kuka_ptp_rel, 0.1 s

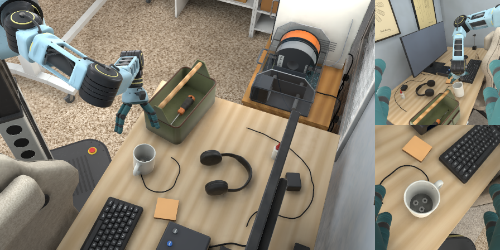R joints 79 62 -117 119 -120 103 60, 309 -374 211, -21 -64 -74, -96 1 26, 112, tips 19 -66 131, 19 66 131, -19 66 131, -19 -66 131. L joints 53 28 -16 80 -56 92 -155, 501 118 580, -20 -98 -7, -96 21 -18, 112, tips 19 66 131, 19 -66 131, -19 -66 131, -19 66 131. Torso joints 860. Camera 156 -1197 1298, 23 56 -80, 93 -38 0

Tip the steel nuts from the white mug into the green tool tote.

R: PTP_REL {A1 -0.01, A2 -1.10, A3 -1.30, A4 0.14, A5 -1.63, A6 -0.07, A7 3.39}
L: PTP_REL {A1 -0.05, A2 0.00, A3 0.00, A4 0.02, A5 -0.01, A6 -0.01, A7 -0.03}
